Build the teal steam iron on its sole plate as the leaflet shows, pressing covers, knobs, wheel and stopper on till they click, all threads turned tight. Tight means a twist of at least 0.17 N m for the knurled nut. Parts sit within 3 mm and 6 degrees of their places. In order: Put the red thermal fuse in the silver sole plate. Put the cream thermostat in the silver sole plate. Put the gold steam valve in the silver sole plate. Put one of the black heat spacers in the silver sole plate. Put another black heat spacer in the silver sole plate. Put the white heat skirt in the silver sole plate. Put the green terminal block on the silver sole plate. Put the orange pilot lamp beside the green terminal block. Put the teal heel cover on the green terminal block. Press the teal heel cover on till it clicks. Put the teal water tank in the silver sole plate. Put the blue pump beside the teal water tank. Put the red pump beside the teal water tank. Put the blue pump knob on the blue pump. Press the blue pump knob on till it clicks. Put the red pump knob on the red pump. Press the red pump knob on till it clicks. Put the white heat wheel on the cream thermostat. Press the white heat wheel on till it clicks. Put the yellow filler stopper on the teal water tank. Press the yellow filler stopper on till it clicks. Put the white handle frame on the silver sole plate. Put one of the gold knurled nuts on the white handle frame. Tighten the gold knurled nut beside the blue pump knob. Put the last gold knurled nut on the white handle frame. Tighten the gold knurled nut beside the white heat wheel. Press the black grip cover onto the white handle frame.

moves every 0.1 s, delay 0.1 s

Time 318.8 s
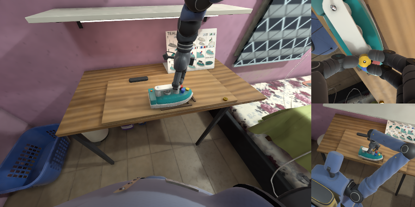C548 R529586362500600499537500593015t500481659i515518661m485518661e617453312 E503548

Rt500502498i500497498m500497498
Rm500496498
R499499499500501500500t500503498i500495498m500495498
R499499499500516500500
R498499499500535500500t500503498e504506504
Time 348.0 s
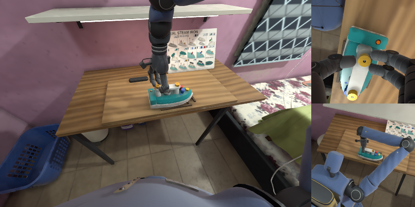C548 R504586357501600500461500592025t500475659i515523660m485522660e608475338 E503548

R499499499500464500500
R499498499500454500500
R500499500500452500500e500495496
R500499500500452499500
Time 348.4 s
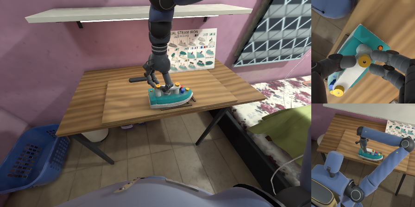C548 R504586357501600500426501567025t500476659i515523660m485523660e608473337 E503548

R499499500501452499500e498492495
R499499500500452500500
R499499500500452500500e500495496
R499499500500452500500
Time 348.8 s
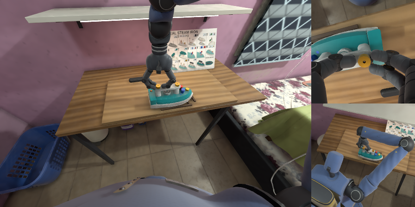C548 R504586357501600500400501494025t500476659i515523660m485523660e607469335 E503548

R498499500500452500500e498493495
R498499500500451500500
R498498500500450500500
R498498499500449500500e497493495
